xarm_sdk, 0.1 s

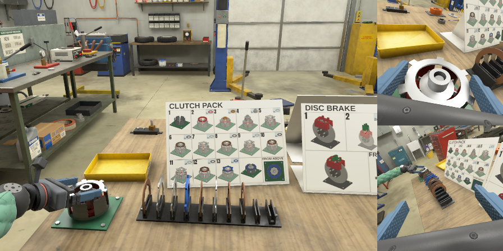R 702 -168 1122, 39 89 -22, 90 -42 -13, 110. L 827 680 890, 76 -58 -29, -61 -79 0, 102. Base. Camera 61 390 1359, 94 -2 -35, -2 -100 -1
right.set_servo_cartesian([701.7, -168.4, 1122.1, -148.7, -74.9, 34.2])
right.set_gripper_position(850)
left.set_servo_cartesian([827.3, 680.3, 890.1, -179.8, -73.1, -37.7])
left.set_gripper_position(788)
base.move(0.0, 0.0, 0.0)

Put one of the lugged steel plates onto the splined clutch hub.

right.set_servo_cartesian([701.7, -168.2, 1122.0, -148.7, -75.0, 34.2])
left.set_servo_cartesian([826.8, 680.6, 885.5, -180.7, -73.7, -36.8])
left.set_gripper_position(712)
base.move(-0.2, -0.2, 0.0)
